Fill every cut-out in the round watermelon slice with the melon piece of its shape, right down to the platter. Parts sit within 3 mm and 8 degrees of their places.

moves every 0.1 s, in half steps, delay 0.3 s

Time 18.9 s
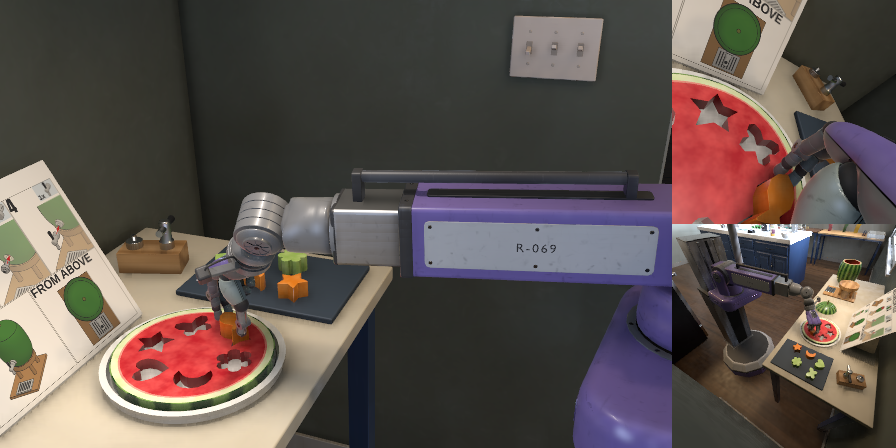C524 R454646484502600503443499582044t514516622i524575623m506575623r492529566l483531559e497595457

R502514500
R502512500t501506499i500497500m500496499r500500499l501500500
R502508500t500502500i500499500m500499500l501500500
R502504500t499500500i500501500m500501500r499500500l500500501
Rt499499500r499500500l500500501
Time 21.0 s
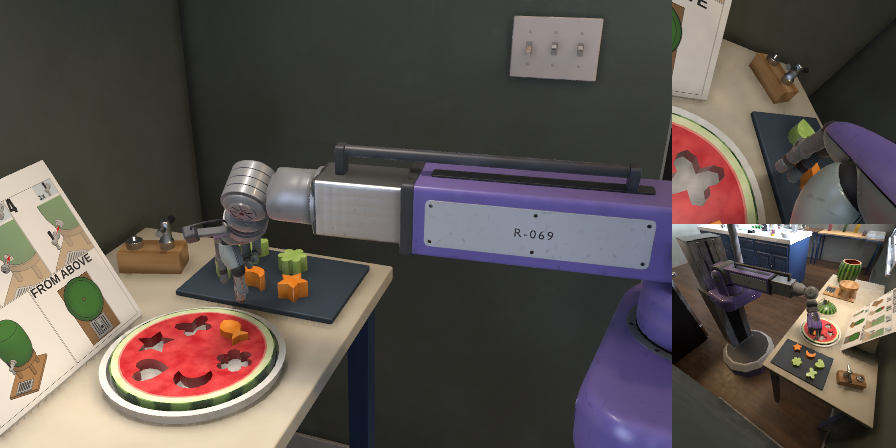C524 R454639505502600501470500595052t515514622i524580623m506580623r491531577l482532570e489589472

R500498609501544502500
R502500608500542500500
R502500610500542500500t501500500
R500500607501542502500
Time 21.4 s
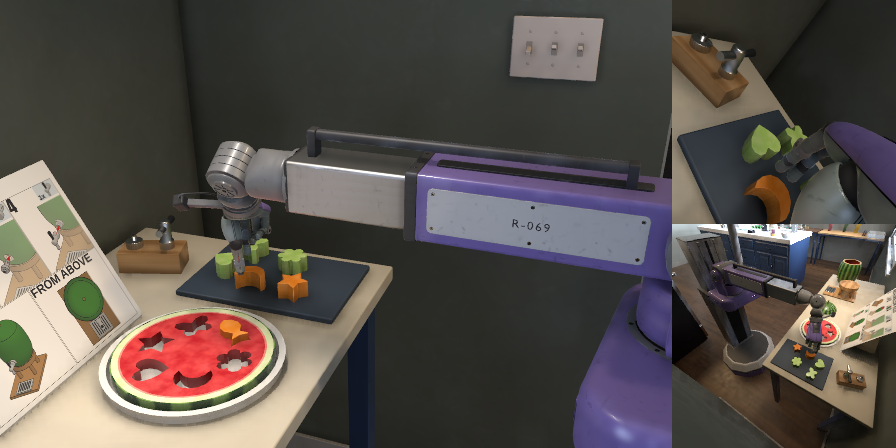C524 R454639527501600500500500600053t514514622i524581623m506581623r491531579l482532570e480589489

R500506601501542502500
R501510587502536500500
R503516556502522500500
R502514527502510500500
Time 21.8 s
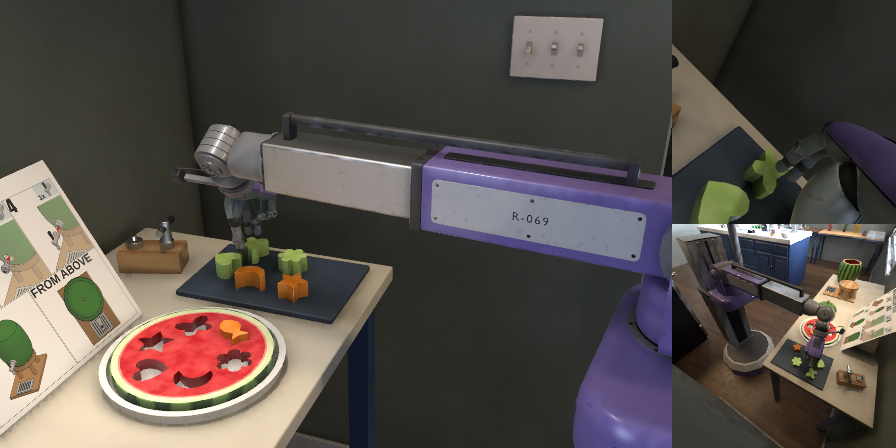C524 R454640549500600499530501595052t515514622i524581623m506581623r491531579l482532571e471590509

R502506507
hold
R502498499500500500500
hold
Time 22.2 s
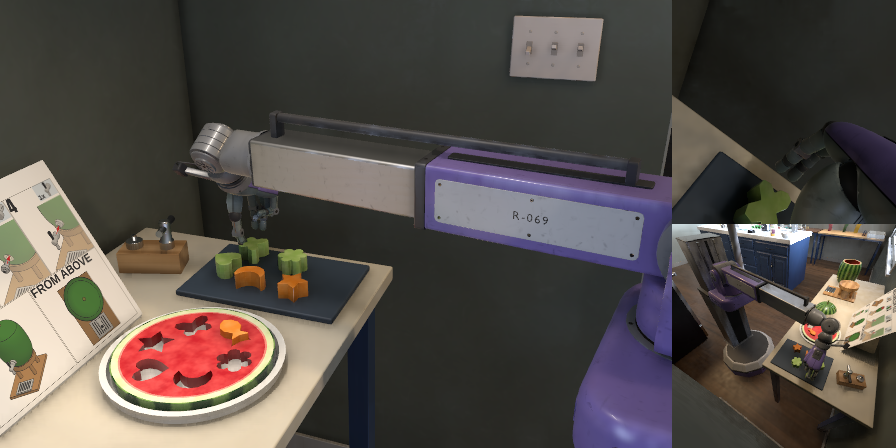C524 R454643557500600500540500592052t515514622i524581623m506581623r491531579l482532571e468592517

hold
R502504500
R502514500
R502520500
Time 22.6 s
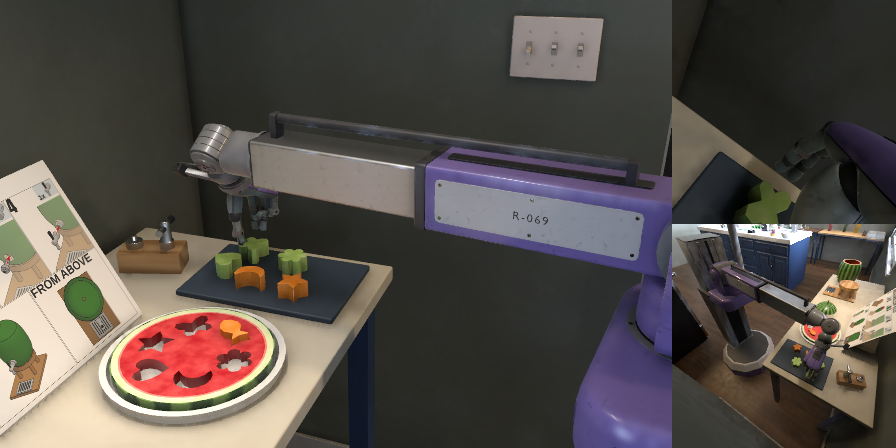C524 R454643557500600500540500592052t515514622i524581623m506581623r491531579l482532571e468592517

R502522499m500499500
R502516499t500502500r500500499
R502510499t500507500i500497500m500497500r500499497l501500498
Rt500501500i500499500m500499500r500500499l500500501
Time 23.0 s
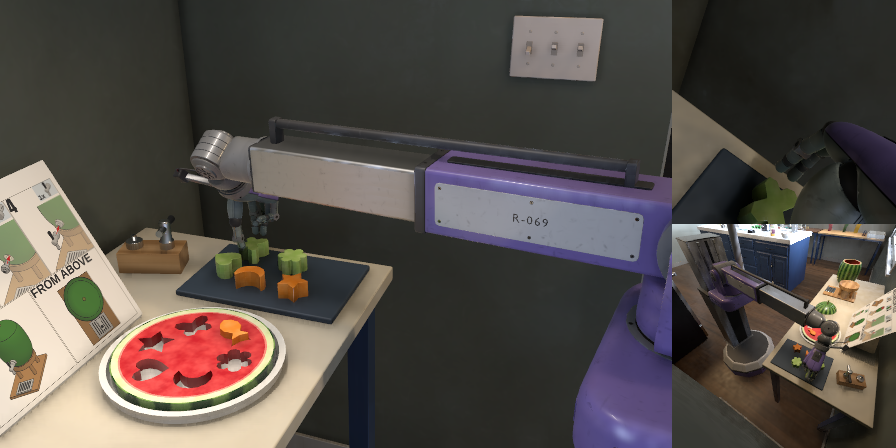C524 R454646557500600500540500592052t515514622i524581623m506581623r491531579l482532571e468595517

R502500500t500502500m500498500r500500499l501500500
Rt500496500m500499500r500500501l500500501
Rt500501500i500496500m500496500
Rt500502500m500495500
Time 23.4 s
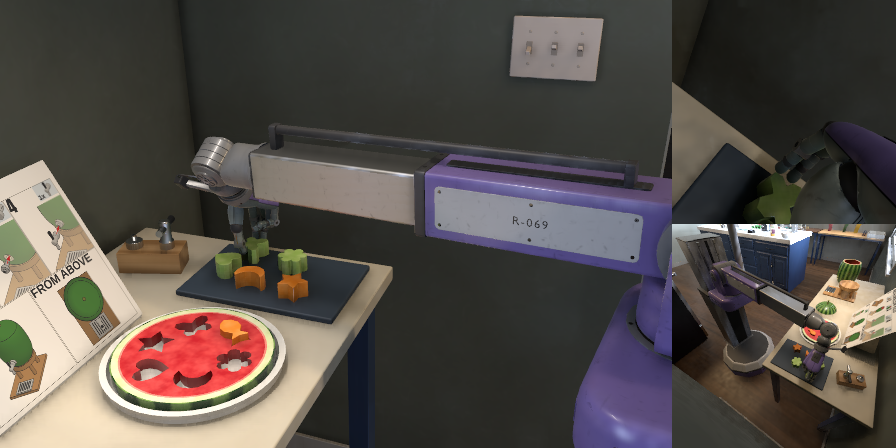C524 R454649557500600500540500592048t515517622i524580623m506579623r492531578l482532570e468597517

Ri500496500m500495500
Rt500503500i500495500m500495500
Ri500494500m500495500
Rt500498500i500494500m500501500
Rt500502500i500498500m500499500
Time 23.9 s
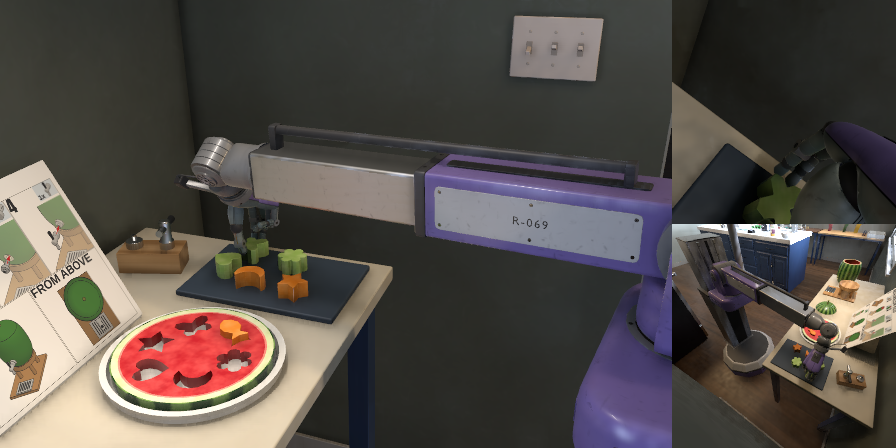C524 R454649557500600500540500592041t515518622i524575623m506573623r492531578l482532570e468597517

Rt500508498i500497499m500497499r500500497l501500498
Rt500507499i500499499m500497499r500499496l501499497
Rt500506499i500497499m500497499r500499496l502499496
Rr500499496l501500497
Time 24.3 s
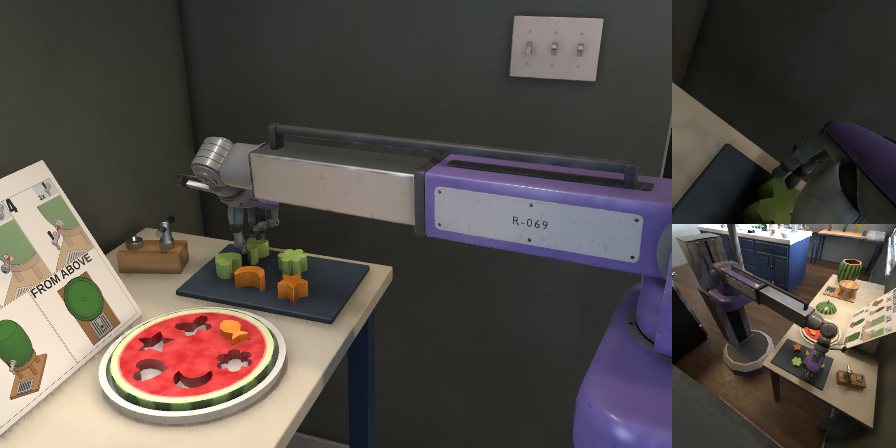C524 R454649557500600500540500592038t515519622i524572623m506571623r492531578l482532570e468597517

Rt501506499i499496500r500499496l501500497
Rr500499496
Rr500499496l501500498
hold
R502492499
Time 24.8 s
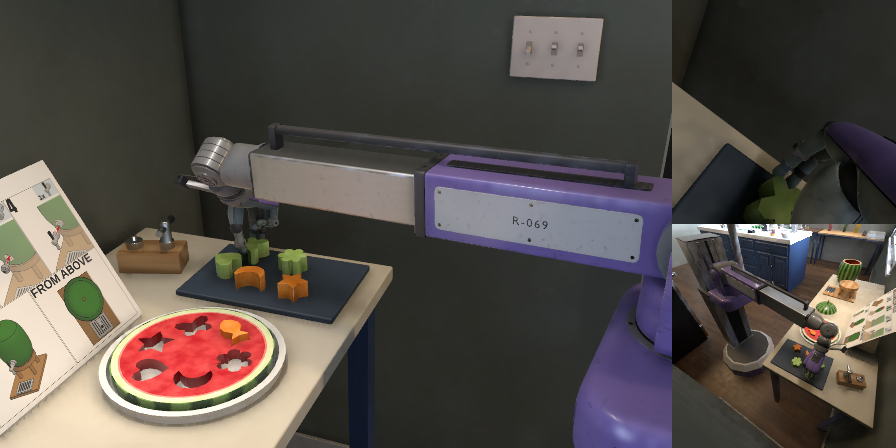C524 R454649557500600500540500592037t515519622i524572623m507571622r492530573l483531565e468597517

R502478499
R501460496500496500500r500500498l501500500
R499444485500484500500
R495442470500466500500
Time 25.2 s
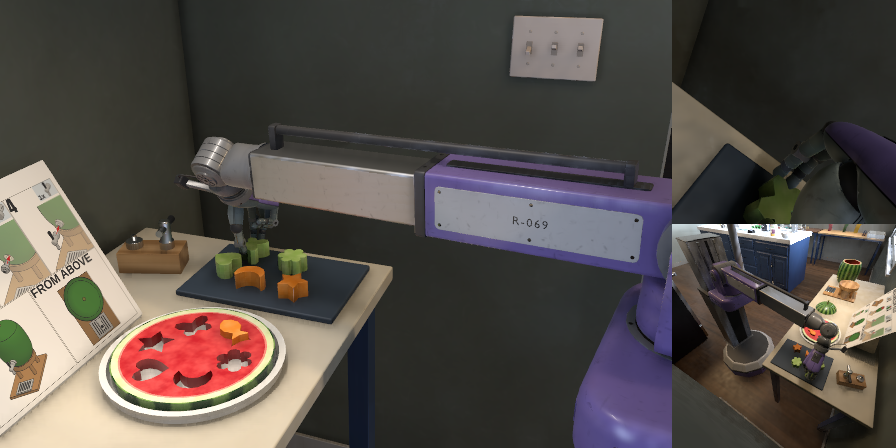C524 R454648557500600500540500592037t515520622i523572623m507570622r492529570l483531563e468596517

R491454452500446500500
R490472442500434500500t500507499i500495500r499500498
R489486436500428502500l501500500
R489494436500428502500t501509498i500494499m500497499r500500497l501500499
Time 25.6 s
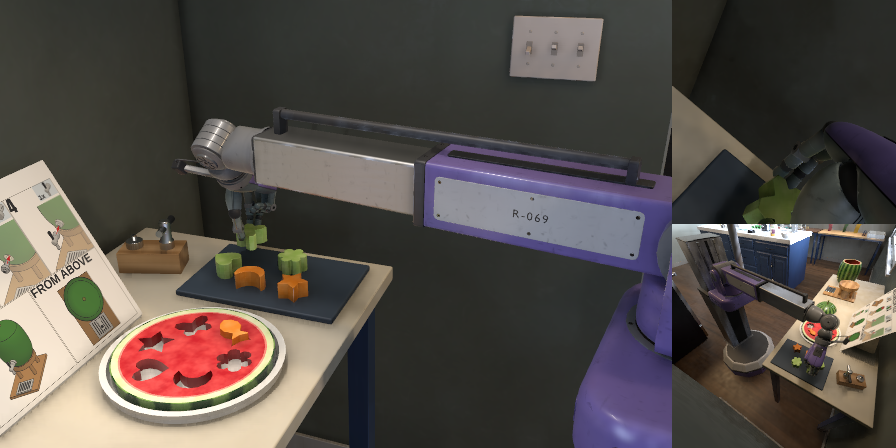C524 R453638553500600500525500597037t515520622i523572623m507570622r492529570l483531562e472587511

R489498436500426502500t501509499l501500498
R489498436500426500500r500500497
R489498437500428500500t501508499m499497500r500500497
R489498437498428501500
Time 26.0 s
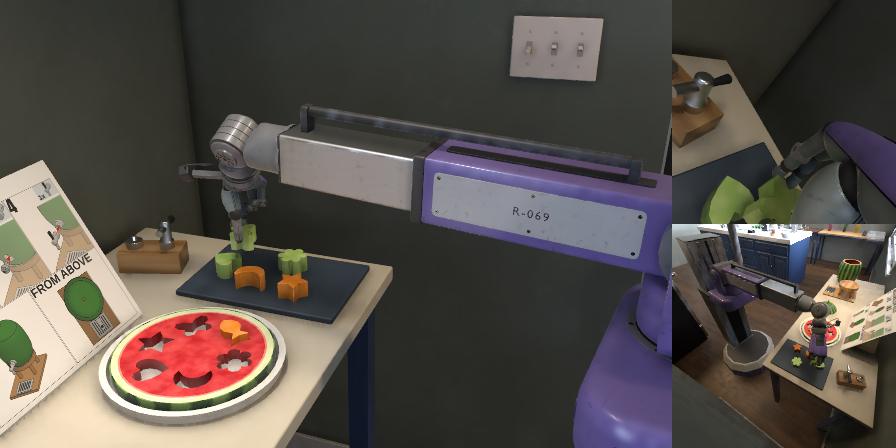C524 R450635541501600500481500598037t515520622i524572623m507570622r492529569l483531561e481586503

R489500437498428501500
R489500437498428501500
R489498437498428501500
R489498437498426501500
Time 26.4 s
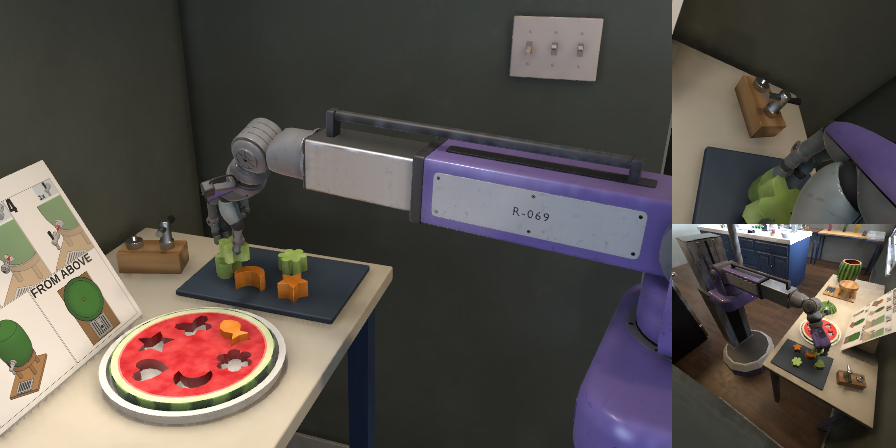C524 R447635528501600501435500576036t515520622i524572623m506570623r492529567l483531559e490586497

R489498437498426501500
R489500437498428501500
R487500435498428501500
R487500437498428500500
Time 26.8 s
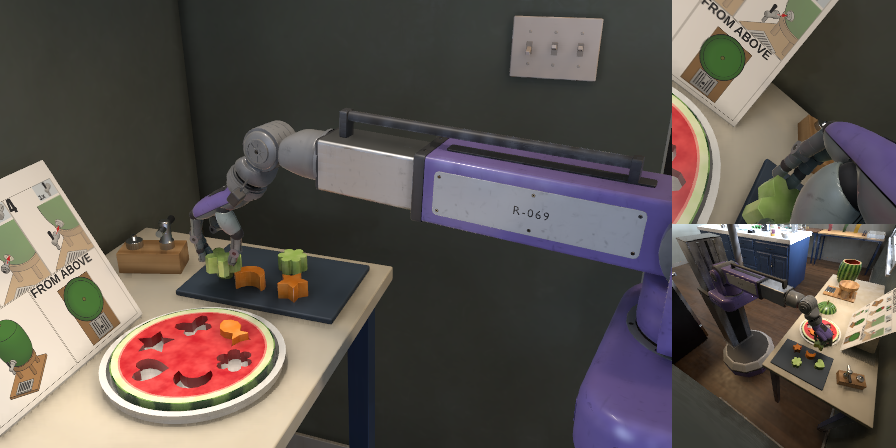C524 R444635514501600501404500528036t515520622i524572623m506570623r492529567l483531559e494586497

R489500437498426500500
R489506437498428500500
R488518439498430500500
R490526448496440499500
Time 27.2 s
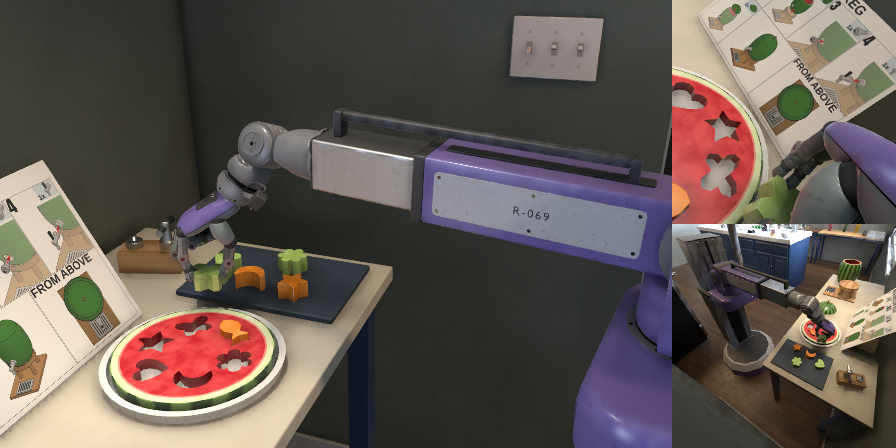C524 R441636501500600502403501478036t515520622i524572623m506570623r492529567l483531559e489586498

R494526468496462499500
R499520487498482500500
R503510497
hold
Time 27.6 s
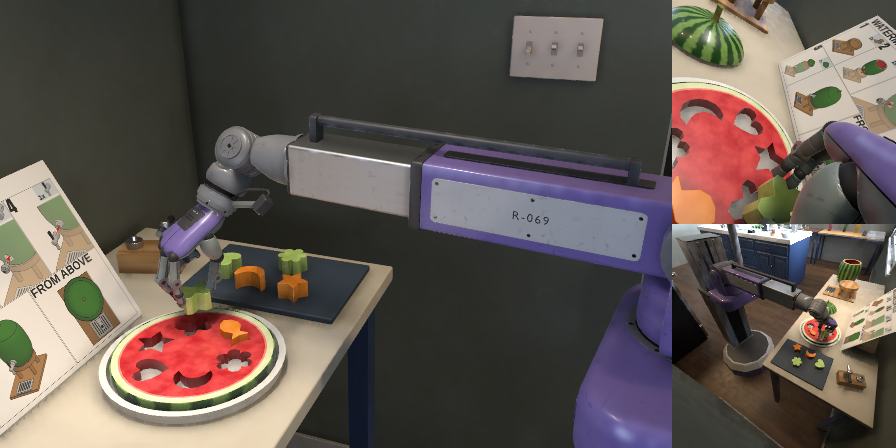C524 R439639489500600502422501438036t515520622i524572623m506570623r492529567l483531559e480590498

R502498500
hold
hold
R502502500501500502500
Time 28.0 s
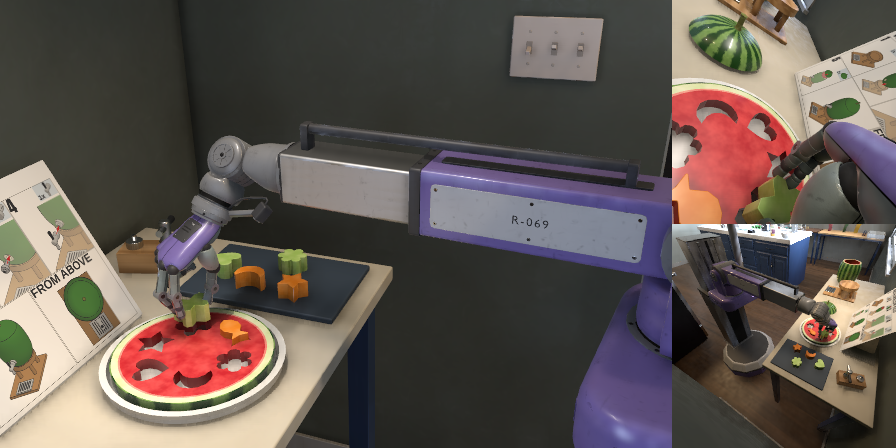C524 R439642488500600501425501434036t515520622i524572623m506570623r492529567l483531559e480591498

R502510500503498503500
R502512499503498503500
R502512500
R504510501
R504508501
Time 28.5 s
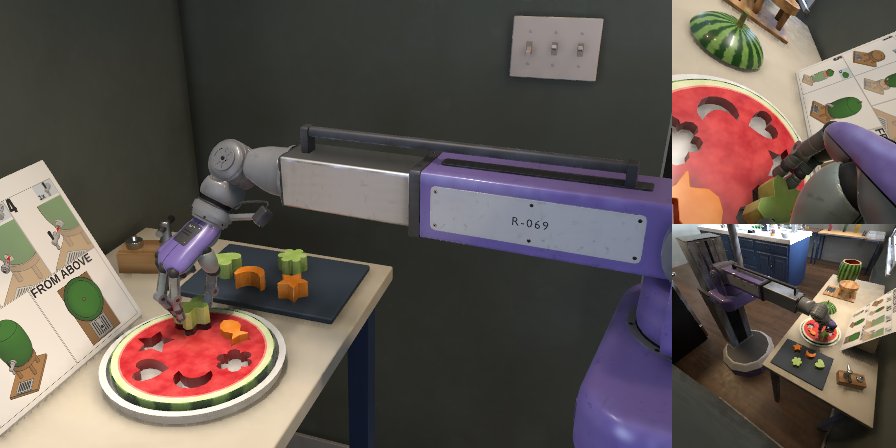C524 R438644488498600503425501433036t515520622i524572623m506570623r492529567l483531559e480593497

R502506500
R502506500
hold
hold
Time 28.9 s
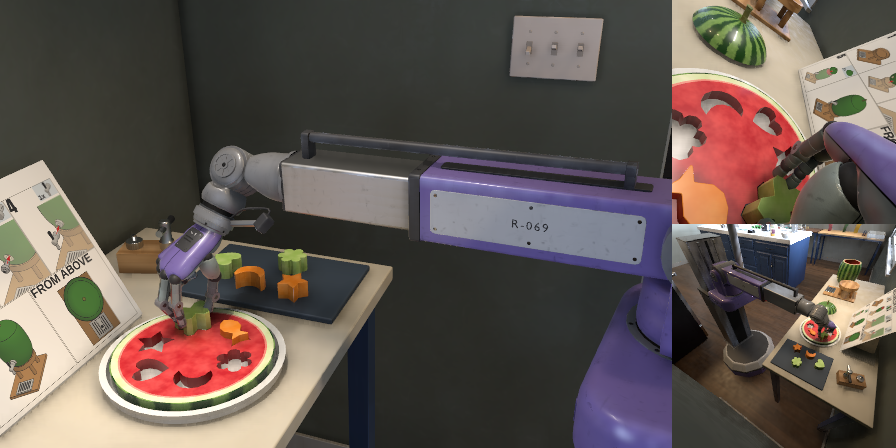C524 R439646488498600503425501433036t515520622i524572623m506570623r492529567l483531559e480594497

hold
R502504500
R502510500
R502512500
R502510500t501506499i499496500
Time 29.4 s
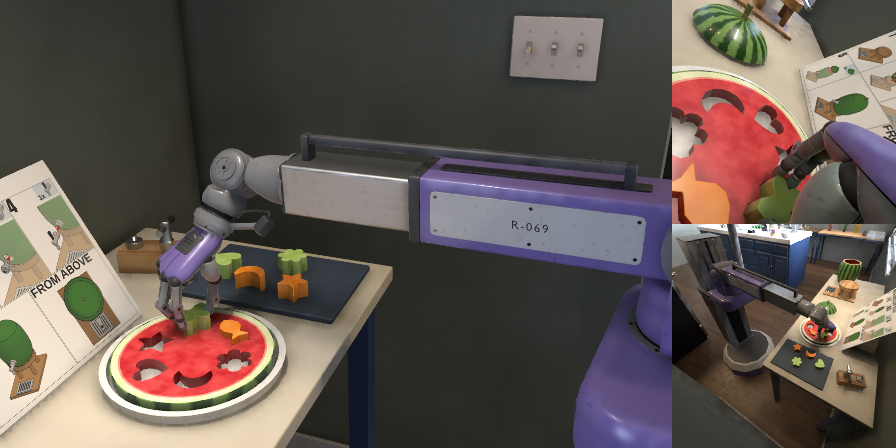C524 R439647488498600503425501433036t515520622i524572623m506570623r492529567l483531559e480595497

R502508500t500502500i500499500m500499500r500500499
Rt500499500i501500500m500501500r500500501l500500501
Ri500501500r499500500l499500500
Rt500499500m500501500r500500499l501500500
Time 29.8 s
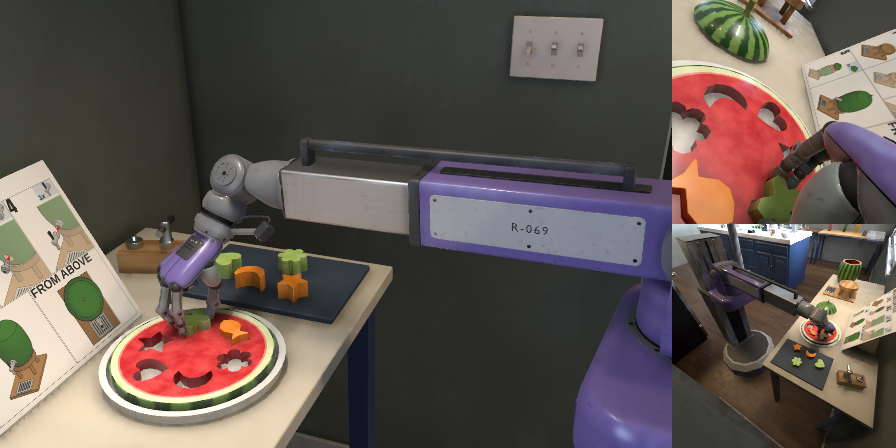C524 R439650488498600503425501434037t516520622i523572623m506570623r492529567l483531559e480598497

Rt500498500i500501500m500501500r500500499l501500500
Rt500496500i500503500m500504500
Rt500493500i500506500m500509500r500500503l500500502
Rt500493500m500510500r499501507l500499505
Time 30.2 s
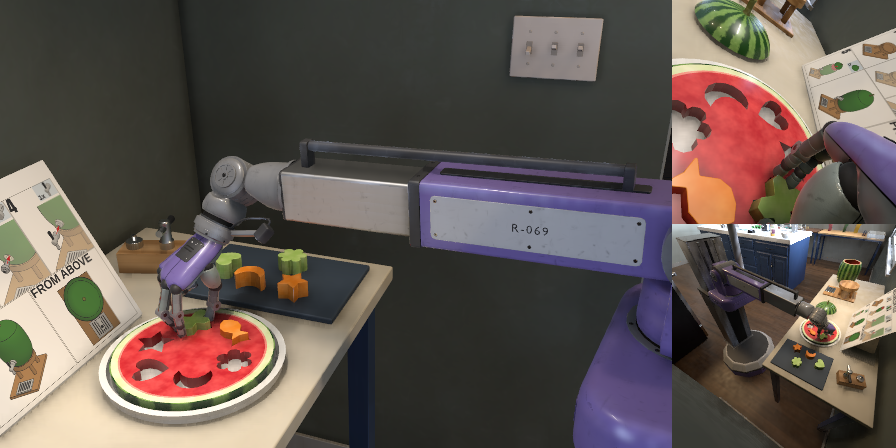C524 R439650488498600503425501434039t516519622i524574623m506571623r492529567l483530559e480598497

Rt499494500m500509499l500501508
R502486500t499497500i500504499m500504499r499502508l499502509
R503470503t499497500i500505500m500504500r499502504l499503505
R505454522500504500500t500498500r500501503l500502504
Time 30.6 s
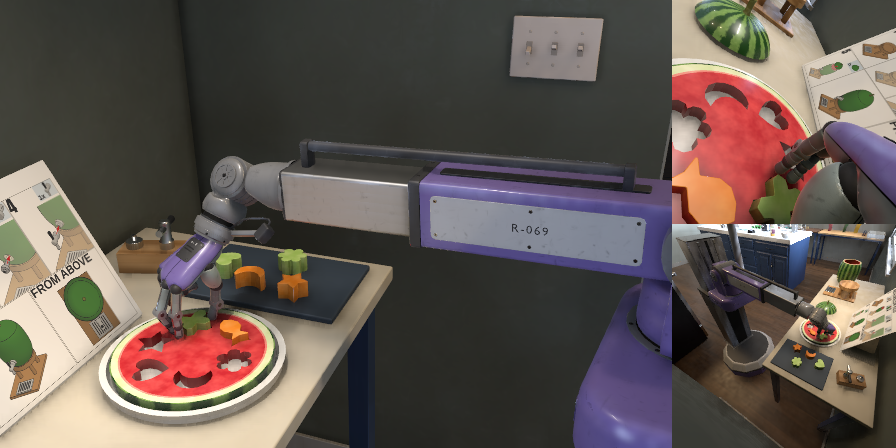C524 R439650488498600503425501433053t516513622i524579623m506581623r492530573l483530564e480598497

R507448547500508500500
R512460577498512500500i500501500
R513478598498514500500
R514492611498516500500
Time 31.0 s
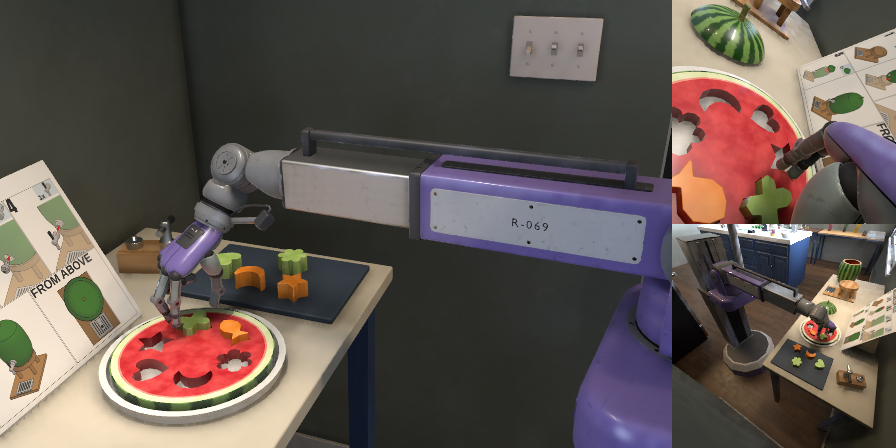C524 R439643491498600503424501435060t515510622i524584623m506585623r491531578l482533570e481594498

R513496613498516500500
R516498611498516500500
R516500611498516500500
R514504609500516500500
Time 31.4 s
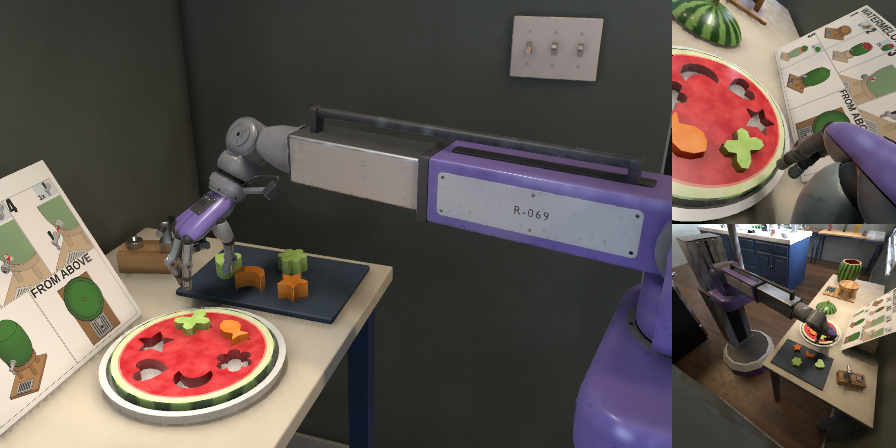C524 R441639511499600501418500443060t515510622i524585623m506585623r492531579l482533570e483589513

R514508602500516498500
R511512571500512498500
R507516539
R503510513
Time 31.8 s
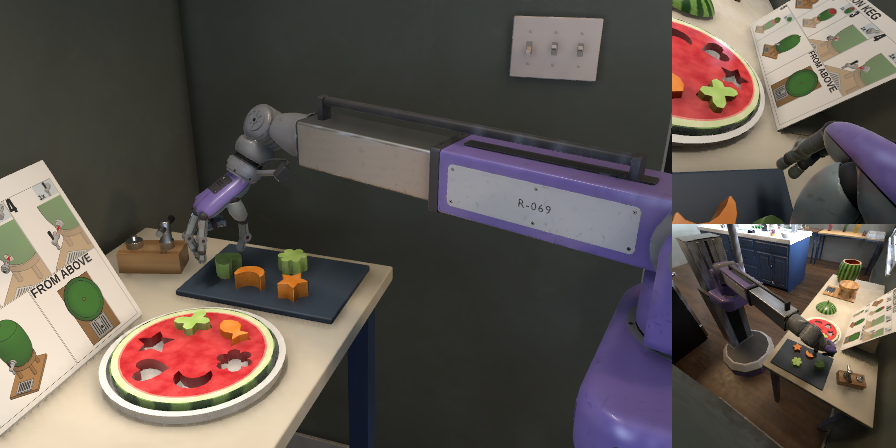C524 R444641536500600500411500454060t515510622i524585623m506585623r492531579l482533570e487590536

R501502502
R502498499
hold
hold
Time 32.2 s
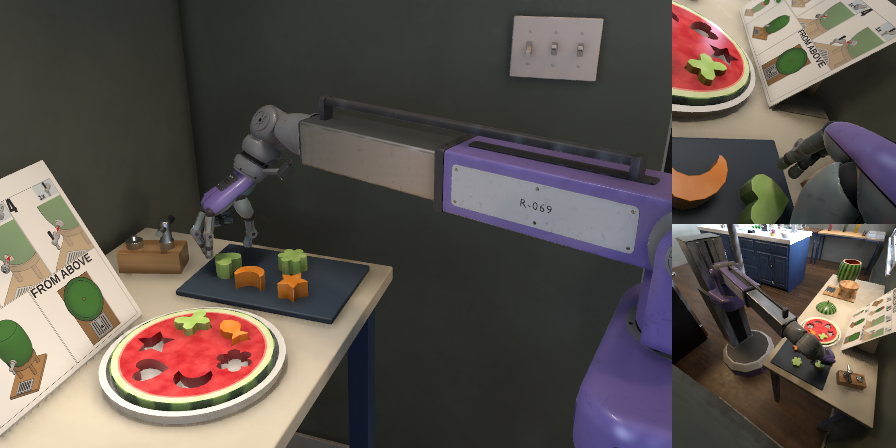C524 R445643541500600500410500456060t515510622i524585623m506585623r492531579l482533570e487592540

hold
hold
R502496499
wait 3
R502506499
R502516499
R502522499
R502522500t500501500i500501500m500498500
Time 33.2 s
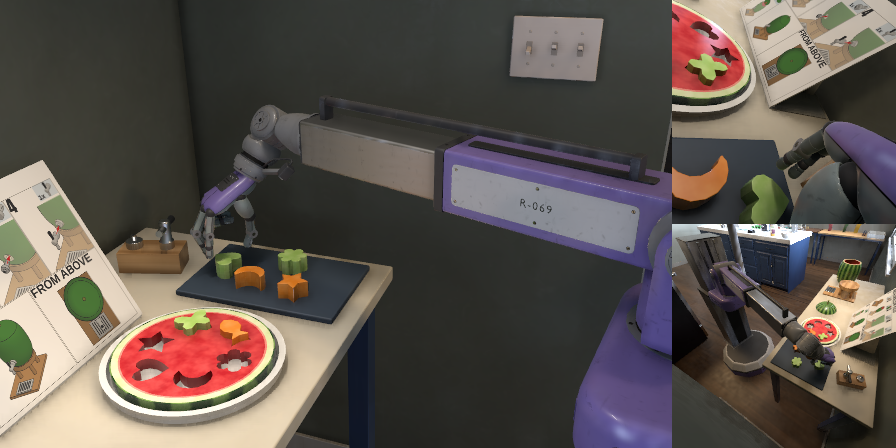C524 R445643541500600500410500456060t515510622i524585623m506585623r492531579l482533570e487593540

R502516500i500502500m500499500
R502510500t500505500i500499500m500497500r500500498l500500499
Rt500501500i500501500m500499500r500500499l500500501
Ri500498500l500500501
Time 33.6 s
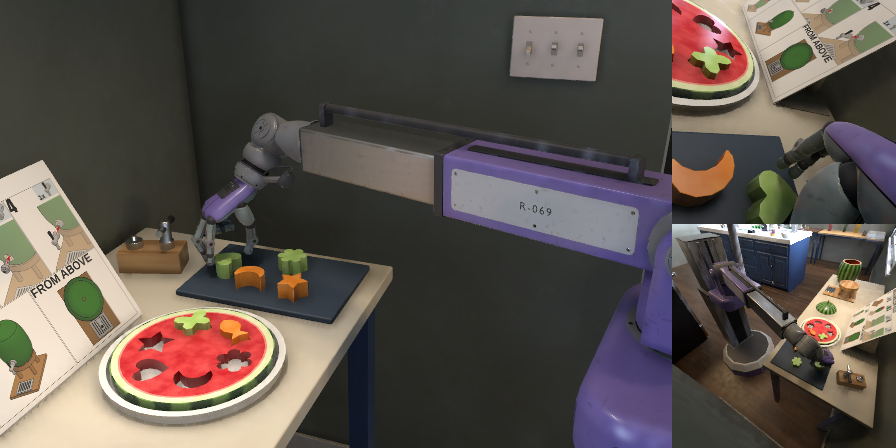C524 R445648541500600500410500456060t515510622i524586623m506584623r492531579l482533570e487597540

Rt500501500i500501500m500499500
Rt500506499i500498500m500496499r500499497l501499498
Rt500501500i500500499m500497500r499500500l501500500
Rt500502500i500498499m500495500
Ri500497500r500500501
